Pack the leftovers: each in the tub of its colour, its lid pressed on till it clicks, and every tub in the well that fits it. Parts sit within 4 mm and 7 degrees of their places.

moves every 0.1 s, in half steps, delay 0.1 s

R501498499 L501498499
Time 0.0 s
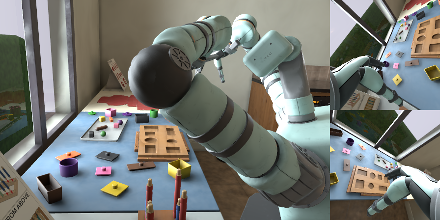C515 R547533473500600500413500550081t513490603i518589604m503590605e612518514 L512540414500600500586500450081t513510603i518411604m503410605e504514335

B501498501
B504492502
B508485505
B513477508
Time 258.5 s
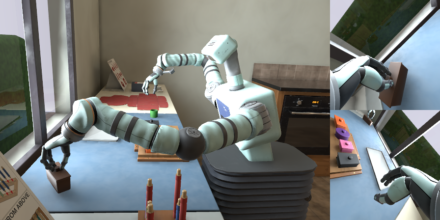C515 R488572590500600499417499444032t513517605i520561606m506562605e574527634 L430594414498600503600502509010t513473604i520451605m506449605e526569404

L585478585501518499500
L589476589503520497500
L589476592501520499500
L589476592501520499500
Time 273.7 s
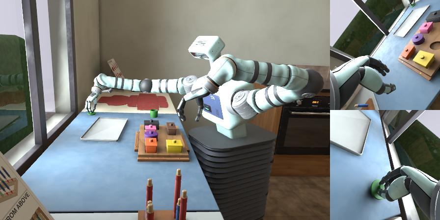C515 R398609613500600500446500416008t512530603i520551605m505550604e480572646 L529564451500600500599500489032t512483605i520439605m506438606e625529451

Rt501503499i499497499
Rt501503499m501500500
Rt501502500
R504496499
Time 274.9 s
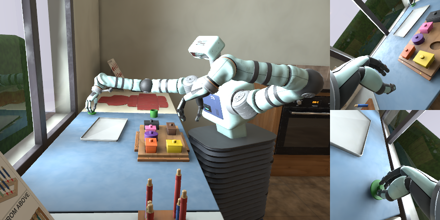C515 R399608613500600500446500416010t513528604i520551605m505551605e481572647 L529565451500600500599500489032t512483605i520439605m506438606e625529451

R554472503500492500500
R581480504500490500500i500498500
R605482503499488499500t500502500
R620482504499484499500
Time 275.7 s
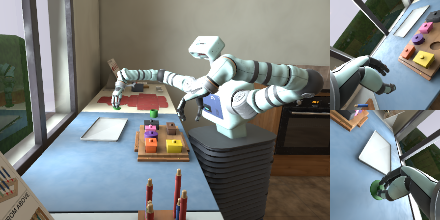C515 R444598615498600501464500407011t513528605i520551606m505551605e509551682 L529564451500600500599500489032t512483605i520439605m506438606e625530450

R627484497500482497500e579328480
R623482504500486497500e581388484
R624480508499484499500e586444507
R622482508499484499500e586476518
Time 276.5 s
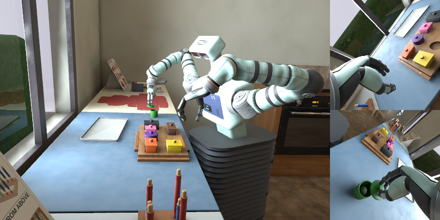C515 R490593615499600500484500401011t513528605i520551606m505551605e541522683 L530564451500600500599500489032t512483605i520439605m506438606e625530450

R520496500e508508506
Rt501502500
hold
hold
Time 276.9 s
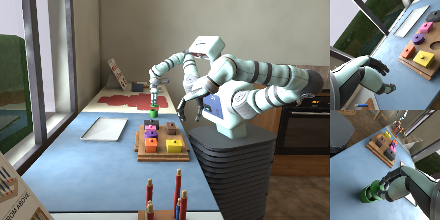C515 R494593615500600500486500401011t513527604i520551606m505551605e546524684 L529565451500600500599500489032t512483605i520439605m506438606e625530450

R501496501
hold
R500504503507500499500
R500512503518500499500e470502499
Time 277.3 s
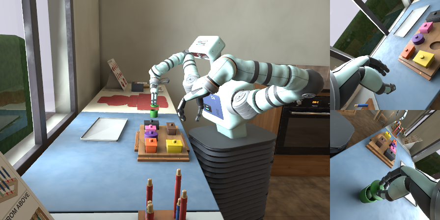C515 R494593615500600501486501401011t513527605i520551606m505551605e546524684 L529564451500600500599500489032t512483605i520439605m506438606e625530450

R499518501518500499500e466504500
R499518499513500499500e469502497
R501516499508500500500
R503512500
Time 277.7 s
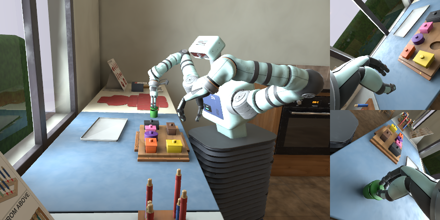C515 R493597616502599513487513402011t513527605i520551606m505551605e540524683 L529565451500600500599500489032t512483605i520439605m506438606e625530450

R503506497
R503502492
R501502496487500501500
R501504507472500503500
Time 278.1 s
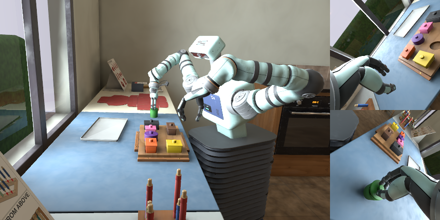C515 R493599614501599513487513402011t513527605i520551606m505551605e537524683 L529564451500600500599500489032t512483605i520439605m506438606e625530450

R503504511477500503500
R503502508
hold
R501500501500500500500
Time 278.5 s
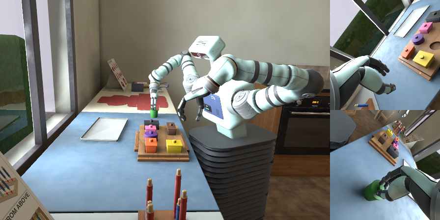C515 R493600615500600500487500401011t513528605i520551606m505551605e542526685 L530564451500600500599500489032t512483605i520439605m506438606e625530450

hold
hold
R501504501
R501508501t501503499i499497499
R501510501
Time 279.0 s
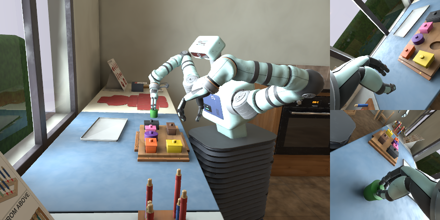C515 R493600615500600500487500401011t513527605i520551606m505551605e542526685 L530564451500600500599500489032t512483605i520439605m506438606e625530450

R500514503m500499500
R500518503
R500520503t500504499
Ri500498500
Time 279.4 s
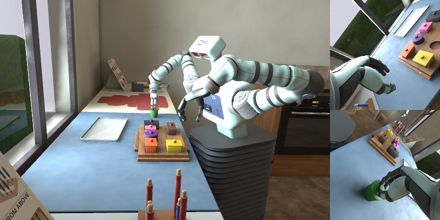C515 R494601615500600500486500401011t513527604i520551605m505550605e541526685 L530565451500600500599500489032t512483605i520439605m506438606e625530450

R500518503
R501508504
R501498504
R501496504
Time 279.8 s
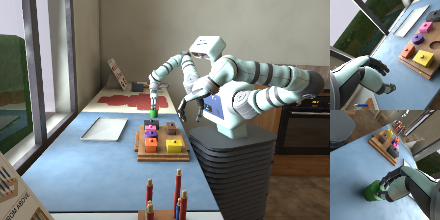C515 R493600615500600500486500401011t513527604i520550605m505550605e541526685 L530565451500600500599500489032t512483605i520439605m506438606e624530450

hold
hold
hold
hold
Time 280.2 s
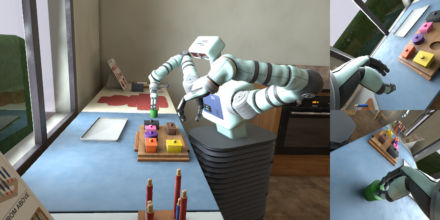C515 R493600615500600500487500401010t512528604i520551606m505550605e542526685 L529564451500600500599500489032t512483605i520439605m506438606e625530450

hold
R499498501
R499500501
hold
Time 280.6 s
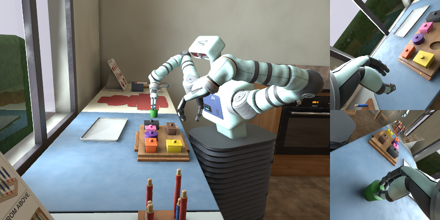C515 R493600615500600500487500401010t512528604i520551606m505550605e542526685 L529564451500600500599500489032t512483605i520439605m506438606e625530450

hold
R499482499
R494466494e499510507
R484466482e477516506
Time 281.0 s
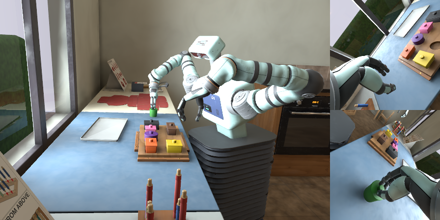C515 R493598615500600500487500401010t512528604i520551606m505550605e542526685 L529564451500600500599500489032t512483605i520439605m506438606e625530450

R472472466
R459476451
R448476442
R449476443
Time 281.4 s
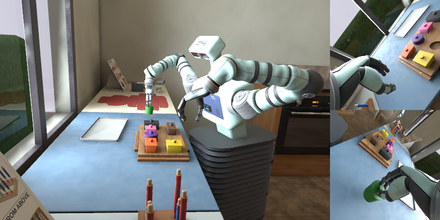C515 R485592606500600500487500401010t512528604i520551606m505550605e532530685 L529564451500600500599500489032t512483605i520439605m506438606e625530450

R458478449
R469482460
R479486473
R489492486t501503500i499497499
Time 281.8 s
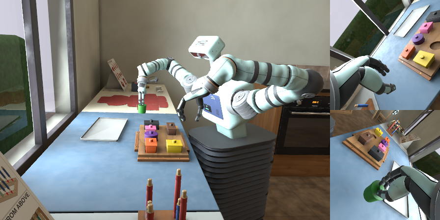C515 R476588596500600500487500401010t512528604i520551606m505550605e516538682 L529564451500600500599500489032t512483605i520439605m506438606e625530450

hold
hold
hold
hold
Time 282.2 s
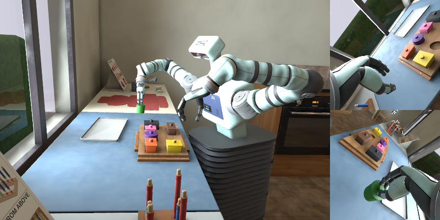C515 R475588595500600500487500401010t512527605i520551606m505550605e513539681 L529564451500600500599500489032t512483605i520439605m506438606e625530450

hold
R504476499
R508456492
R516456473500498500500
R525466449
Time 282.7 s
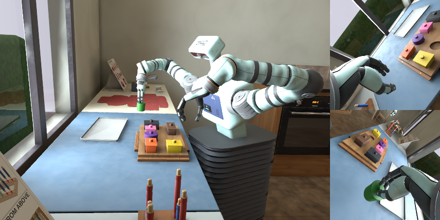C515 R475584594500600500487500401010t512528605i520551606m505550605e513539681 L529564451500600500599500489032t512483605i520439605m506438606e625530450

R537482424500496500500
R547494405500492500500
R554500393497492500500
R558500385497492500500
